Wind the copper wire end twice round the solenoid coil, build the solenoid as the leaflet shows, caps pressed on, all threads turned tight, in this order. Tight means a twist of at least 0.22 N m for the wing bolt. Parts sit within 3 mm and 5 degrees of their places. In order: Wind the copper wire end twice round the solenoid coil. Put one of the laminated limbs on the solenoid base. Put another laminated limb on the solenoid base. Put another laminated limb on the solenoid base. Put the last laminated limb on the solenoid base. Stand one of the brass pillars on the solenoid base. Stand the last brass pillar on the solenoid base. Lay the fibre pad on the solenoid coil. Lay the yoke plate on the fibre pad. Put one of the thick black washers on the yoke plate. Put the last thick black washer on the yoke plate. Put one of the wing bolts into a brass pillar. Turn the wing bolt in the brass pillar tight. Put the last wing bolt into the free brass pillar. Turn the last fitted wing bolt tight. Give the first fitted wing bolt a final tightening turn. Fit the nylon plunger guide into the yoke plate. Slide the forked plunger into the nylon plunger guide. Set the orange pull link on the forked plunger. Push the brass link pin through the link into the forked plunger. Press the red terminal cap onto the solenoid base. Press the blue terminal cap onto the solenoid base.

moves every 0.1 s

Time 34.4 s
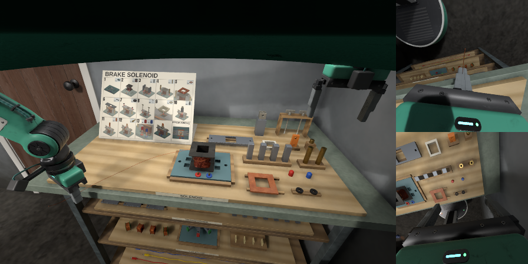C530 R589550356500600500598500479110e610531273 L410611343499600501414499551000e356484323

L502493499501490500500
L504487500500479500500
L507482501500471500500
L510480501500466500500
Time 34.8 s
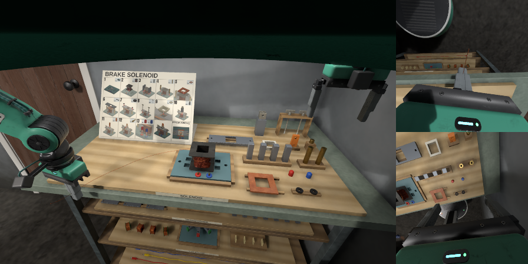C530 R589550356500600500598500479110e610531273 L412607343499600501403499526000e354483321

L512480503500465500500
L515480508500465500500
L521481514500464500500
L528483519500464500500e507508514
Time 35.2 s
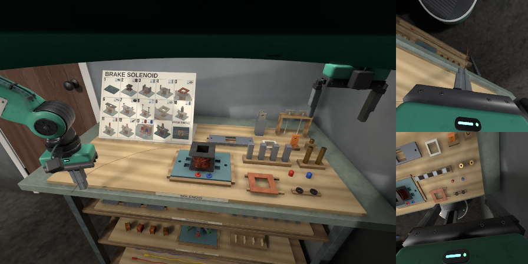C530 R589550356500600500598500479110e610531273 L419598345499600501404500472000e353483320

L535484524500464500500
L538485528500464500500
L541487526500465500500
L542489522500465500500
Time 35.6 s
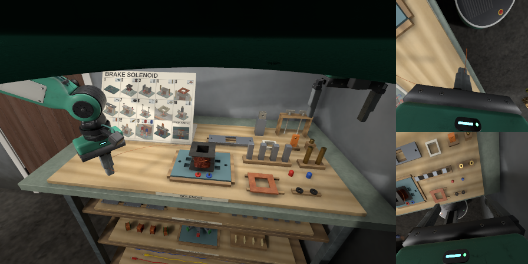C530 R589550357500600500598500479110e610531273 L437592353499600500433500426000e361490327

L542492516500464500500
L543493513501464500500
L545493511501464500500
L547492510500464500500
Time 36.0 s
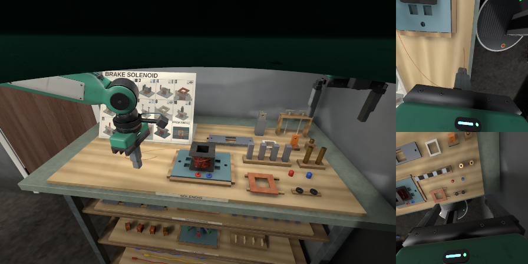C530 R589550356500600500598500479110e610531273 L458589355500600501482501402000e373502332

L552489510500466500500e535526521
L557485510501468500500e540525524
L559480509501472500500e543523523
L560476508500476499500e547520523
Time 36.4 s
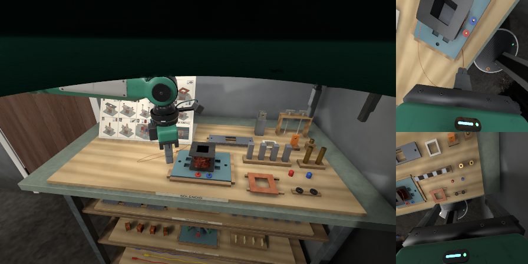C530 R590551357500600500598500479110e610531273 L482582354500600501530501405000e392513338

L560477507500478499500e550518522
L560480507500477500500e554518520
L559486509501473500500e558518516
L555493512501468500500e557517510
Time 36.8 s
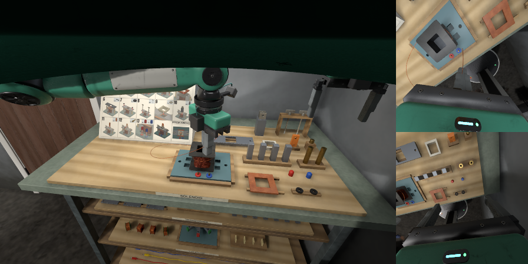C530 R590551356500600500598500479110e610531273 L509574352500600501563500422000e417521341

L543502518500465499500
L528509525500465499500
L512515533501465500500
L501519540501464500500
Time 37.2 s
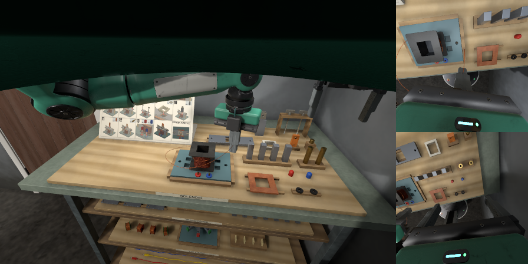C530 R590551356500600500598500479110e610531273 L526577360500600500594500466000e436527337

L495522542501464499500
L494524543501464499500e521499503
L492523543502464499500
L490521542502464500500
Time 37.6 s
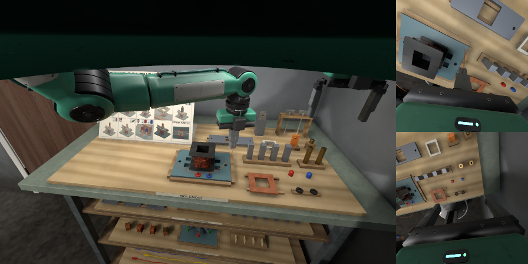C530 R590551356500600500598500479110e610531273 L529588379500600500598500521000e446527336

L482520535501465500500
L472517529501465500500
L458513517502466499500
L446508505502468499500e469509488
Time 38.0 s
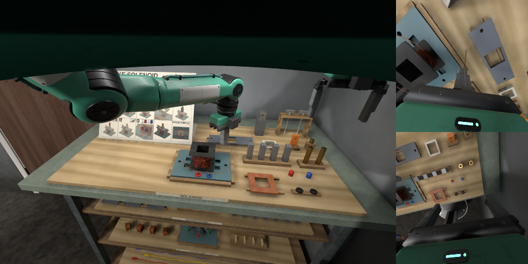C530 R590551356500600500598500479110e610531273 L521595393500600501573499568000e448527335

L437504494501471500500e458511482
L436500487501476500500e455511477
L437500482500481500500
L438500480500485500500
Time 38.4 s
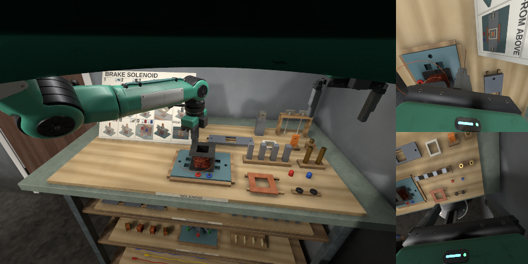C530 R589550356500600500598500479110e610531273 L493596395500600502543498590000e426532329

L438501479500490500500
L439501478500494500500e456499472
L442501477500496500500e458495474
L446501478500497500500
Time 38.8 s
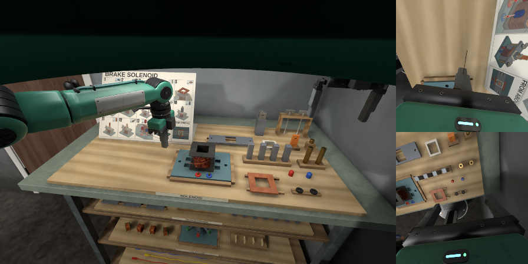C530 R590551356500600500598500479110e610531273 L465597392500600502532498595000e404533320

L459501483500498500500
L474500489500498500500
L488500495
L497500498499500501500
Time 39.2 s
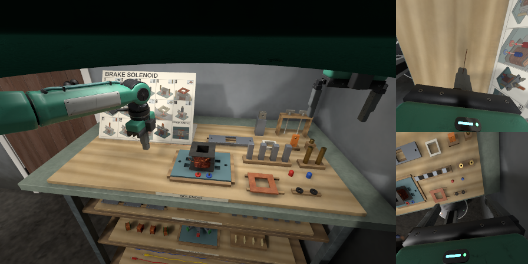C530 R589550356500600500598500479110e610531273 L451597390501600502529498596000e394531315

hold
hold
hold
hold
L499499499
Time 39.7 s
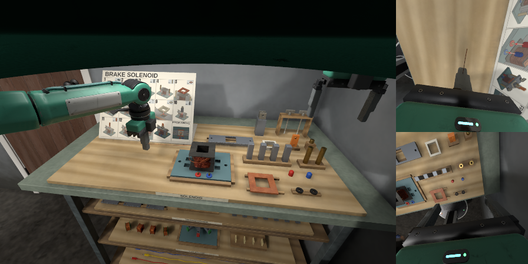C530 R589550356500600500598500479110e610531273 L451597390500600501529499596000e394531315

hold
L499499499
hold
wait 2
L498499499
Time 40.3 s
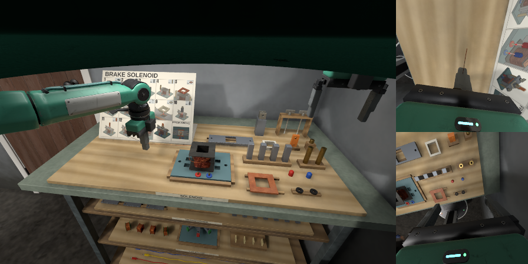C530 R590550356500600500598500479110e610531273 L451597390500600502529499596000e394531315

L495499499
L494499498
L495500498
L495499498
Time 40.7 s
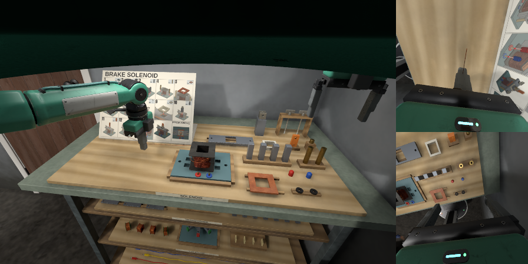C530 R590550356500600500598500479110e610531273 L448597390500600502529499596000e393530315

L495499498
L495499499
L494499499
L494499498
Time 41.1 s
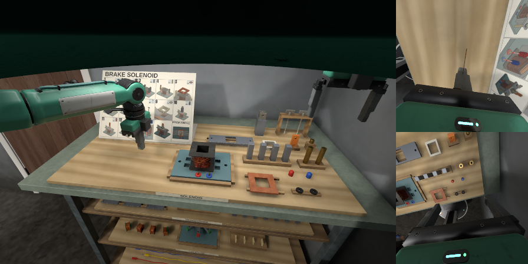C530 R590551356500600500598500479110e610531273 L446597390500600502529499596000e392530314

L495500498
L495499498
L495499498
L495499499
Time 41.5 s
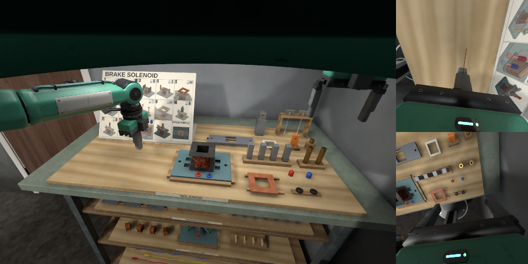C530 R590550356500600500598500479110e610531273 L444597390500600502529499596000e390529314

L495499499
L495499498
L494499498
L494499498
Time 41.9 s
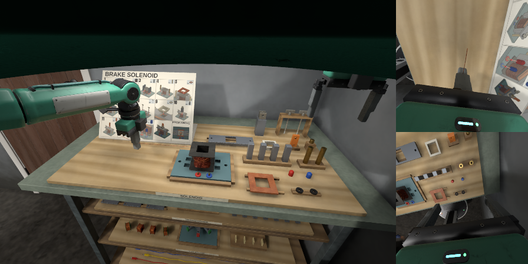C530 R590551356500600500598500479110e610531273 L442597391500600502529499596000e389529313

L494500498
L493500499
L500499499
hold
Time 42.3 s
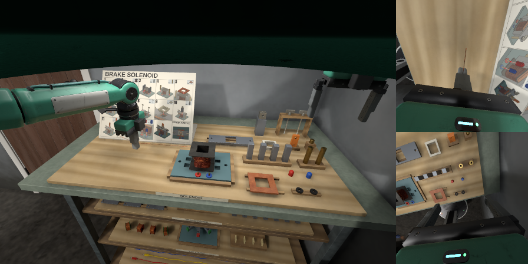C530 R590551356500600500598500479110e610531273 L441597391500600502529499596000e389529313

hold
hold
hold
hold
L504499489
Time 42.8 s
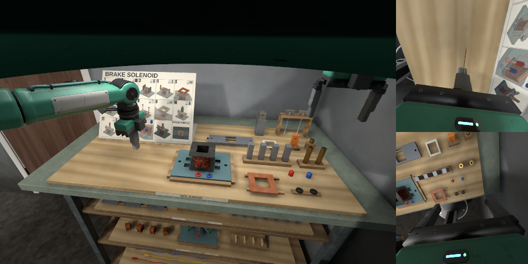C530 R590551356500600500598500479110e610531273 L441597390500600502529499596000e389529313

L508499477
L515499462500500499500
L522499450
L529499445
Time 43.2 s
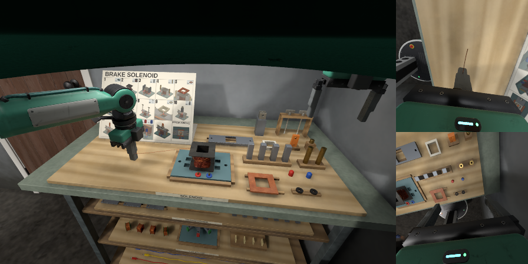C530 R589550356500600500598500479110e610531273 L445597371500600502529498596000e384530303

L536498446e501506471
L544498453e508508479
L550499458e517513484
L554499466e526517490
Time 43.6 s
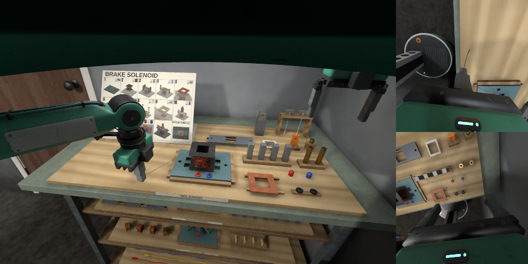C530 R589551356500600500598500479110e610531273 L460597347500600502529498596000e384534291

L558498473e533519496
L561498482e540520504
L563499490e545520510
L561499499e548517516
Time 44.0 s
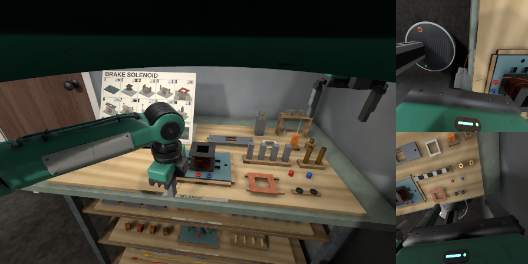C530 R590550356500600500598500479110e610531273 L485597335500600501529499596000e401543288

L556498506e547513519
L542498509e537508517
L527499507500500499526e524504513
L512499503
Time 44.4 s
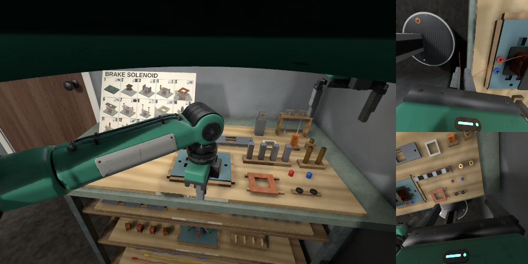C530 R590551357500600500598500479110e610531273 L502597335500600501529499596020e419547291

hold
hold
L498498499
L499491499
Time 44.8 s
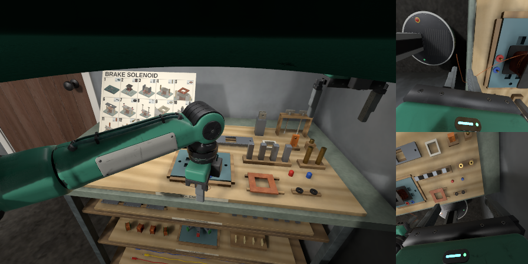C530 R590550356500600500598500479110e610531273 L502596335501600501529499596026e419547291

L499480499
L498464499
L494454499500503500500e496497512
L478457500500513501500
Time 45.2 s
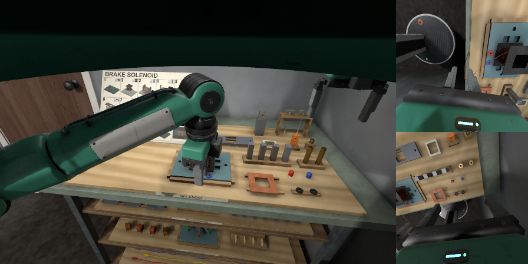C530 R590551356500600500598500479110e610531273 L500580335501600501533498594026e419546294

L459466502500522501500
L446478503500528500500
L441488503500532500500e436472508
L443493502499532501500e438468506
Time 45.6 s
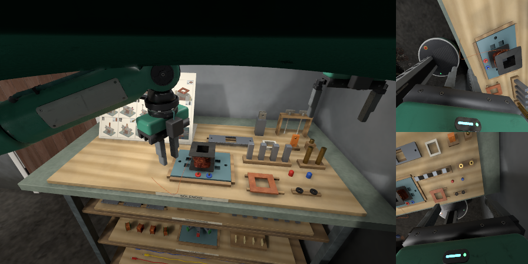C530 R589550356500600500598500479110e610531273 L478571342501600502571498571026e398538303

L448494502499529501500e446467502
L462495501500521500500e461474499
L476497500500513500500
L489498499500507500500
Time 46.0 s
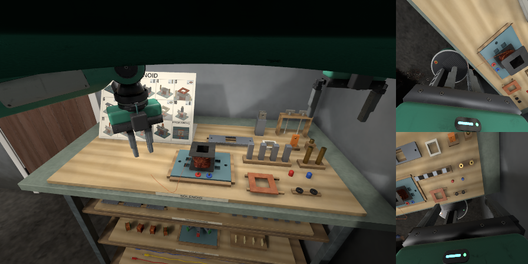C530 R589550356500600500598500479110e610531273 L464569346501600501588499548026e380526307

hold
hold
L500500499
hold
